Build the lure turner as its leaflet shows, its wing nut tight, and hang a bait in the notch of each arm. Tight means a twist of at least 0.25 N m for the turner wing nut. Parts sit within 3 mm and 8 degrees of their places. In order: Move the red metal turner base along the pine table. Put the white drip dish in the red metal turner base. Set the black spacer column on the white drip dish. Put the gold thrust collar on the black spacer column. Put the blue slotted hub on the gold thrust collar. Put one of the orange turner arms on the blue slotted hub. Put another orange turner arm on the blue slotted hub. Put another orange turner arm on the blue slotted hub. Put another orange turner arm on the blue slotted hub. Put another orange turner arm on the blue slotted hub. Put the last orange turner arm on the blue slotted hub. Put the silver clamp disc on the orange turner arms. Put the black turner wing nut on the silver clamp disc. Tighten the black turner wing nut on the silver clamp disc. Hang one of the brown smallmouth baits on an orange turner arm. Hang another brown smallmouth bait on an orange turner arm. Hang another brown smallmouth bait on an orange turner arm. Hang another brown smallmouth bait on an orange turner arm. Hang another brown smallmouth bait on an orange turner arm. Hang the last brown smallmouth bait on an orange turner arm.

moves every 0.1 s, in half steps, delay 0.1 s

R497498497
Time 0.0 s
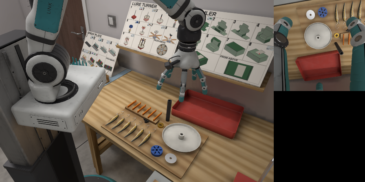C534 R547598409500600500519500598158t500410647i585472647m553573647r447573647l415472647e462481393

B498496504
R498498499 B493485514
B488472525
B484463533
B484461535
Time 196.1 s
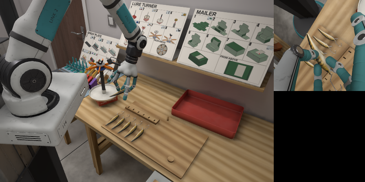C534 R480627456468593482582537543023t500484644i593469643m515515646r484515646l406469643e456494413

R435434589504522495500
R434436591504522495500
R434442591504522495500
R432448592504526495500
R429452593504528493500
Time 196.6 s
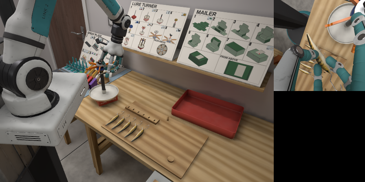C534 R462611481470595491592531525023t500484644i593469643m515515646r484515646l406469643e444490414

R423462593503530490500
R419472592504534489500
R414488589502540486500
R409500583503544484500
R403518577501546482500
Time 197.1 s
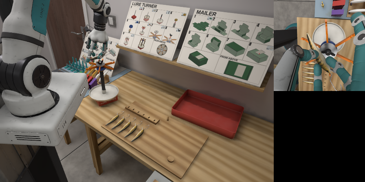C534 R441606507481598500598519493023t500484644i593469643m515515646r484515646l406469643e433492420

R402532568498548479500
R405550558496548480500
R414560549497544482500
R438560531498532487500
R462552515499520491500
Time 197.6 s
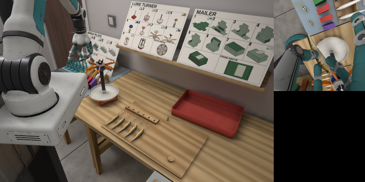C534 R418619522499600500589501455023t500484644i593469643m515515646r484515646l406469643e421503434

R484530504499510496500
R496508499500504500500
R503498497
hold
hold
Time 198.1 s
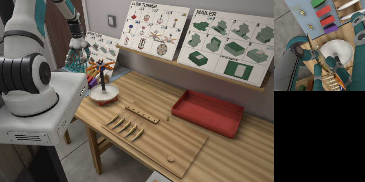C534 R416624523500600500587500451023t500484644i593469643m515515646r484515646l406469643e419505437

hold
R503498497
hold
R503498497
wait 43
R501508498
R500520500
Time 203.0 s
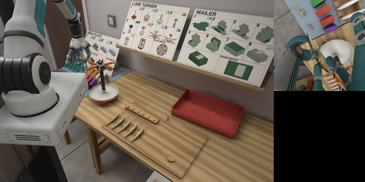C534 R416624523500600500587500451023t500484644i593469643m515515646r484515646l406469643e419505437

R500524500
R501520498
R501518496499502497500
R504518495498502493500
R511524493494500486500
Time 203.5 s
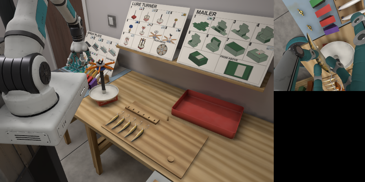C534 R416630523502600499587498450023t500484644i593469643m515515646r484515646l406469643e419509440

R516526490489500480500
R518524491489500480500
R516520488491500482500
R511512491493500487500
hold
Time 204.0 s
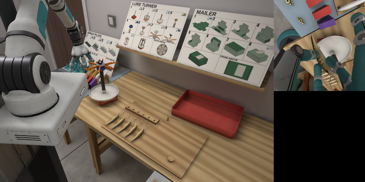C534 R420636521517598490585480451022t500484644i593469643m515514646r485515646l406469643e416515444

hold
hold
hold
hold
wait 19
R512504495t500499501i502500499m496500499r504499499
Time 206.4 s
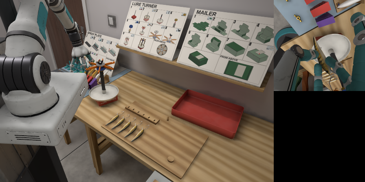C534 R420636521519598490585479451022t500484644i593469643m515514646r485515646l406469643e416515444

R523508493t500493502i508498496m499504500r501504500l493498496
R528508490t500486503i513496492m504510501r497510501l485495490
R526506491t500484502i515495489m507513501r493512501l485495489
R519504493i512496490m506510501l488496490
R510500495i508497493
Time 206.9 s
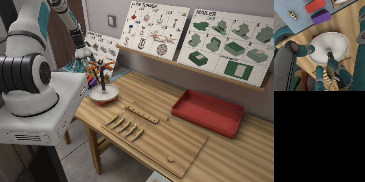C534 R426639519518598490585479451047t500468647i608465633m518525646r482526646l391464632e419515444

R506498495
R499498497
R481498509
R464494516499498502500
R459478512496486505500
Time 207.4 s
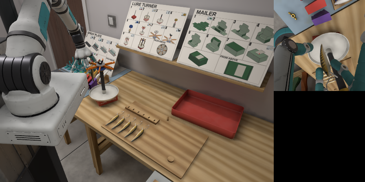C534 R423638521518598489585479452052t500466647i612463629m520527647r480527646l388463629e417516445

R463452503493474510500
R477422487486456517500
R491400468482442524500
R518396449483438528500
R545406434484440531500
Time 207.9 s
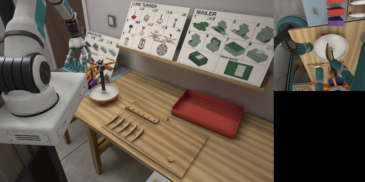C534 R418618516507598484599492494052t500466647i612463629m520527647r480527646l388463629e418505437

R571428426487448529500
R587448420488456526500
R599470417489466522500
R603486419492474520500
R603500419493478517500
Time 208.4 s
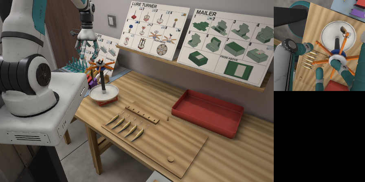C534 R440606495492597475594516531052t500466647i612463629m520527647r480527646l388463629e431494423

R603510419493482515500
R602522421494486513500
R599530422496488511500
R598538421497488510500
R593544422497490510500
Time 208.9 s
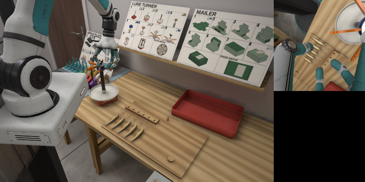C534 R466613474484594470586529543052t500466647i612463629m520527647r480527646l388463629e443492417

R587552422497490510500
R582560423497488510500
R576566423497488510500
R570572423496486511500
R564580421498484512500
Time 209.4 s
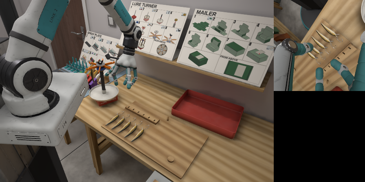C534 R488630453477591466577539551052t500466647i612463629m520527647r480527646l388463629e459499418

R555584423500484513500
R549588423500482513500
R542592425502480513500
R539592426502480513500
R538588432503482511500
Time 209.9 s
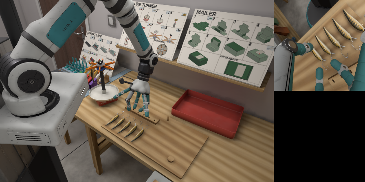C534 R501654432470588462561548563052t500466647i612463629m520527647r480527646l388463629e477514419

R532572443502488507500
R524552457501492504500
R513526477
R502508492
hold
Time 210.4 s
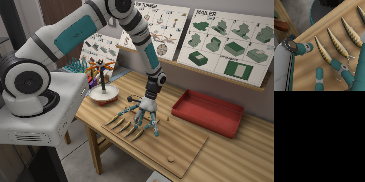C534 R507666423469587461554550568052t500466647i612463629m520527647r480527646l388463629e486523417

hold
hold
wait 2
R496496499
hold
hold
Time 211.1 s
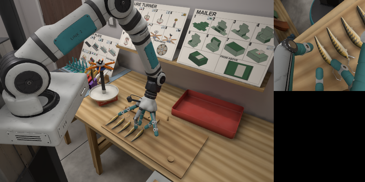C534 R507666423469587461554550568052t500466647i612463629m520527647r480527646l388463629e485523417

hold
R492520491
R488542484
R490548486
R495540494
R497522497
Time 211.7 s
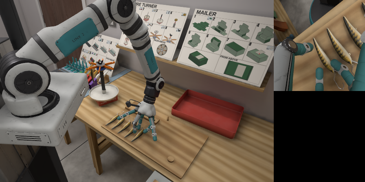C534 R505674421469586461554550567052t500466647i612463629m520527647r480527646l388463629e488530419

R497506497
hold
hold
R500500500t500504500m498498500r501498500
R501502503t500508500m496495500r504495500
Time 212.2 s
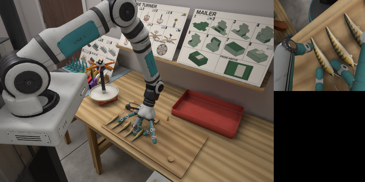C534 R505676421469587461554550568050t500467647i612463629m519527646r481527646l388463629e488530419

R501504503t500510500m494492500r505492500
R501504503t500511499m494491500r507491500
R501502503t500511499m493491500r502499500
R501502503t500505500m494495500r499504500
R501502503t500504501m494496500
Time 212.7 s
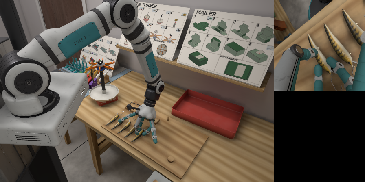C534 R506678422469587461554550568027t500483646i612463629m515516648r483519646l388463629e489532420

R501502503t500500499m496499499r503500500
Rt500503498i497501503m495498497r506498499l502501503
R500498500t500503497i494502505m495498496r506497499l505502504
R498482499t500503498m495498497r506498499l506502505
R498462499t500502499i494502505l506502505
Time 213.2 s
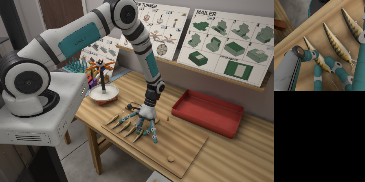C534 R507677423469587461554550568022t500486644i608465633m513513646r482518646l392465633e488531420

R494444505503504499500i494502505l506502505
R491436516503510499500i494502504l506502505
R482428545506524495500i494502504l506502504
R474426571509538492500i494502504l506502504
R470426589509546490500i494502504l506502504
